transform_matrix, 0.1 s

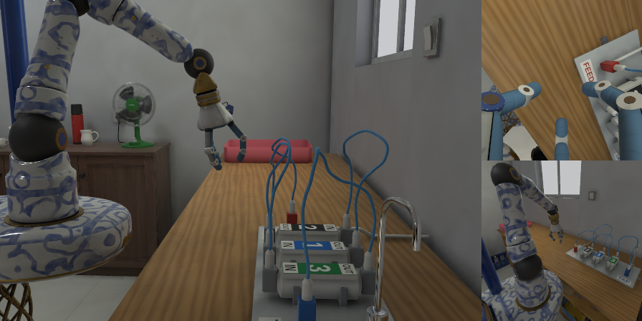R 434 217 192, 24 6 -97, 59 -80 9, 59, tips 0 -38 147, 33 19 147, -32 18 147. Base. Camera 548 -875 384, -7 98 -17, 100 7 -1
matrix: 0.772 0.589 0.240 0.434 0.593 -0.803 0.061 0.217 0.229 0.095 -0.969 0.192; gripper: 0.059; thumb: 0.000 -0.038 0.147; index: 0.033 0.019 0.147; middle: -0.032 0.018 0.147
base: 0.000 0.000 0.000

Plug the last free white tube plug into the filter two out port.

done
